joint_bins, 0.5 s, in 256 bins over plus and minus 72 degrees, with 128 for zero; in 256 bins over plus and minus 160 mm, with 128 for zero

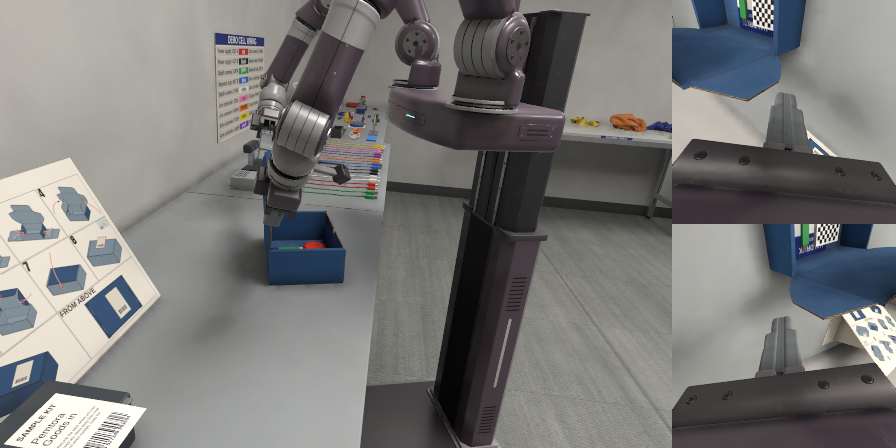R joints 25 25 71 55 51 50 -69, 444 -219 194, 15 59 -80, -9 81 58, 0. L joints 26 29 63 62 52 48 -73, 443 227 189, 15 -57 -80, 11 82 -56, 0. Torso joints 876. Base. Camera 488 993 478, -19 -91 -36, -98 18 6

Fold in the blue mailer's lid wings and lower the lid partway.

121 127 129 128 133 125 129 0 124 126 130 129 134 126 127 0 128 128 128 128
